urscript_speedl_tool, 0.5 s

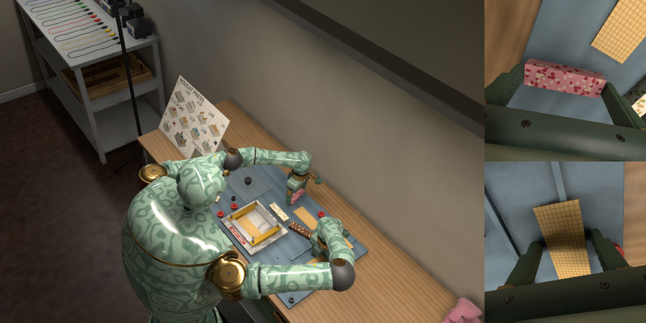R 338 1470 917, 0 100 0, 59 0 -81, 67. L 267 1456 1236, -1 100 0, -63 -1 -78, 104. Base. Camera 2354, 2 71 70, 100 -2 0

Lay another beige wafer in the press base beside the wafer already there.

speedl(in_tool([0.001, 0.000, 0.001, 0.00, 0.00, 0.00]), a=5) # right
rq_move(157) # right
speedl(in_tool([0.000, -0.001, -0.001, 0.00, 0.00, 0.00]), a=5) # left
rq_move(26) # left
set_base([0.000, 0.000, 0.000])
